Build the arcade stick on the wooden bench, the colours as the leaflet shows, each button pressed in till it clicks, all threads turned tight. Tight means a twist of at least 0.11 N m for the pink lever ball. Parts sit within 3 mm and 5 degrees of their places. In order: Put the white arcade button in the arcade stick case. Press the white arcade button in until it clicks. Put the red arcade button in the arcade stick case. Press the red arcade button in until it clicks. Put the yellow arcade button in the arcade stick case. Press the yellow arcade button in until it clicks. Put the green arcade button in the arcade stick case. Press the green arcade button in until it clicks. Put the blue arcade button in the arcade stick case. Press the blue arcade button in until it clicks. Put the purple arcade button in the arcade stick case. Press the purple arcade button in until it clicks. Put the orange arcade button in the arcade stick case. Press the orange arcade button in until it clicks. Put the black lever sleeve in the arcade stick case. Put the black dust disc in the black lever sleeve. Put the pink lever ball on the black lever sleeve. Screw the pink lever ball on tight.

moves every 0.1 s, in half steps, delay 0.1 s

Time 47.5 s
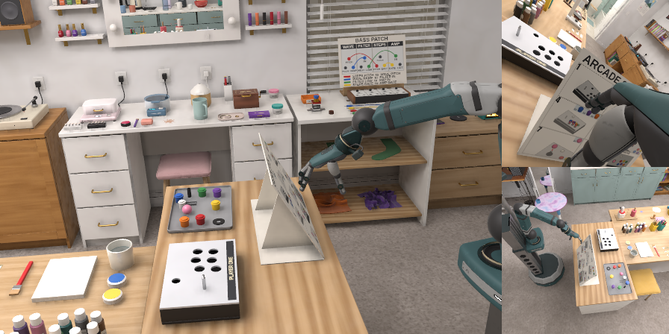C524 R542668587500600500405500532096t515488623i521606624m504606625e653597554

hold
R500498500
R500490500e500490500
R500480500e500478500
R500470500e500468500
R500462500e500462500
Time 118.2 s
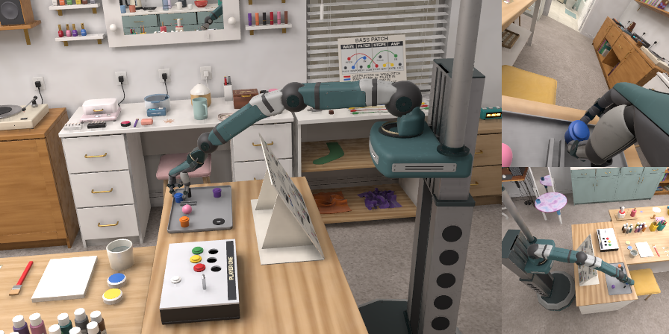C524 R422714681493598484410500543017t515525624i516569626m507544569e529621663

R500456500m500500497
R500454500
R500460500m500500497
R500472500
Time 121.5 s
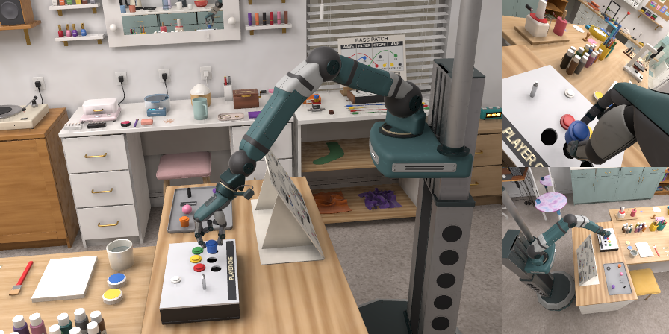C524 R463693558505599484404500473017t515524625i515568625m507545562e545583609

R507530484
R502520496
R502512499
R500504500
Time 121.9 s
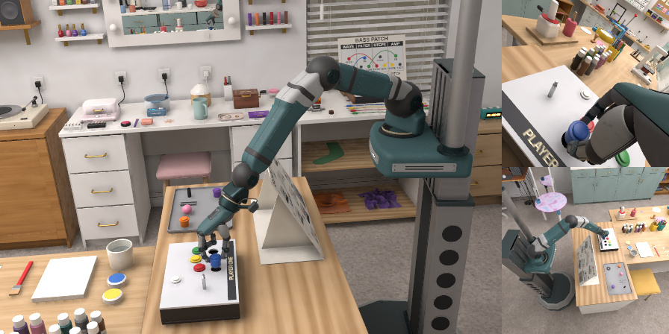C524 R465699552505598483404500471017t515524625i515568625m507545562e544588605

hold
hold
hold
R500504500
R501508502
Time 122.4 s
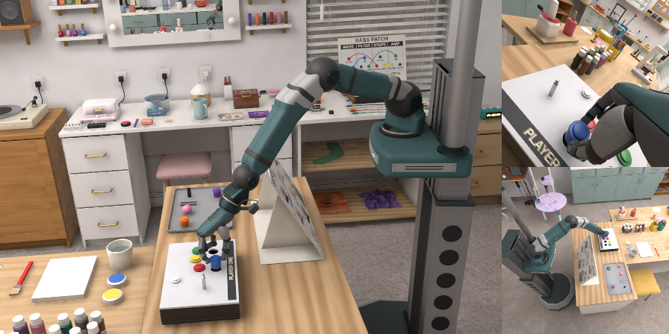C524 R465700552505598483404500471017t515524625i515568625m507545562e544589605

R501510502
R500510500
R500510500
R500512500
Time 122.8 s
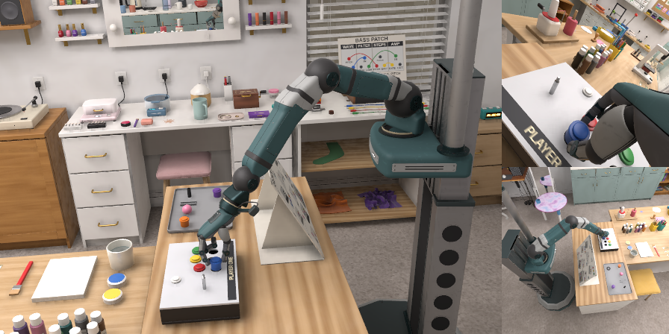C524 R465702552505598483404500471017t515524625i515568625m507545562e544590605

hold
hold
hold
hold
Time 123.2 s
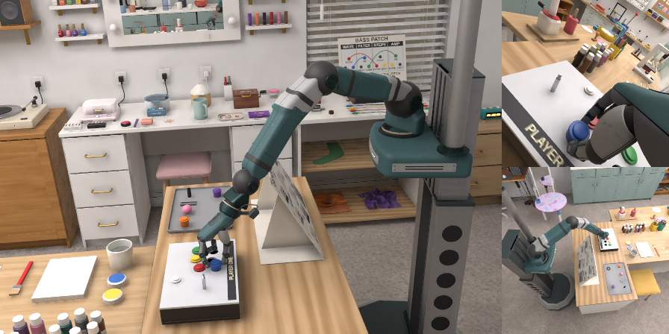C524 R465704552505598483404500471017t515524625i515568625m507545562e543591605

R501502502
R500504500
R500506500
R500506500t501506498i501495499
Rt500502500i500498500
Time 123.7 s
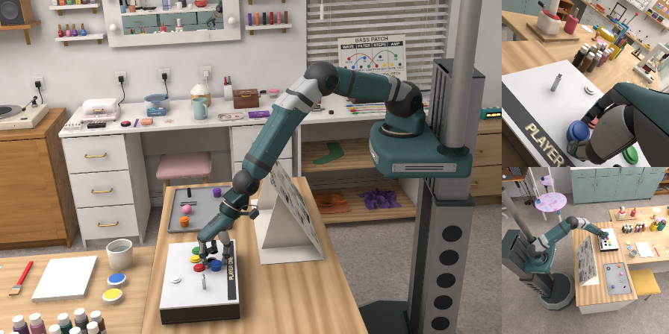C524 R465704552505598483404500471017t515524625i515568625m507545562e543592605

Rt500499500i500501500
Rt500497500i500503500
Rt500496500i500504500
hold
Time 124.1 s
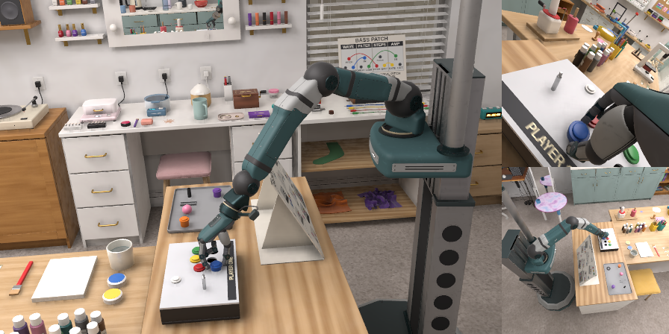C524 R465705552505598483404500471020t515523625i515570625m507545562e543592605

Rm500499504
Rm500499506
R501496502m500500507
R505484501502500496500m500500506
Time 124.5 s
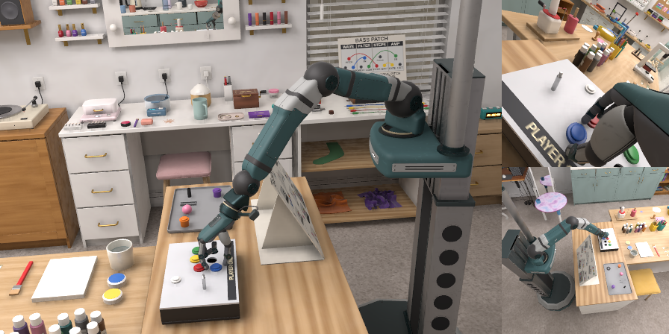C524 R465705552505598483404500471024t515520625i515573625m507544566e543592605

R511472503504500491500m499500506
R521474504509502480500
R532486507512502474500
R524498505509500480500m500500501
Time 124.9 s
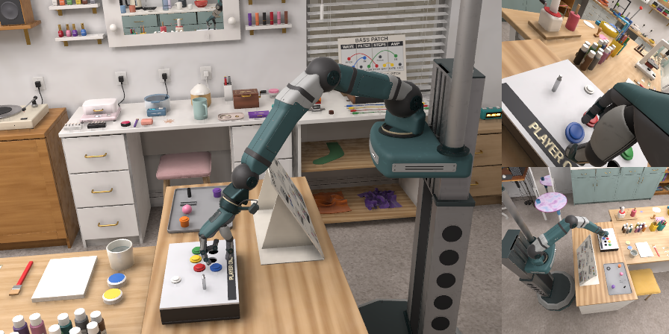C524 R467701553512598487404508471024t515519625i515574625m506543573e545589605

R508508502
R500516500
R500516500500500500500
R503518501i500501500
